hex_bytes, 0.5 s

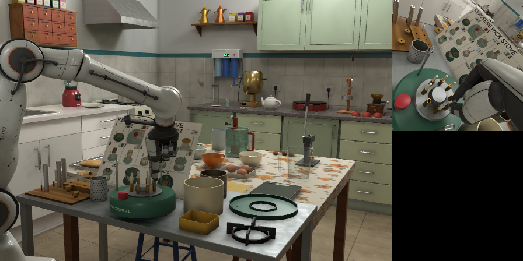R -132 356 1342, 0 100 4, -19 -4 98, 0, tips 22 54 176, 24 77 178, 9 65 89, -14 61 79, -31 59 72. Base. Camera 483, 0 15 99, 100 -1 0

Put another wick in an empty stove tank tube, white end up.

7FE7FC835800800800FFF800800800800800800800800800800800800800800800800800800
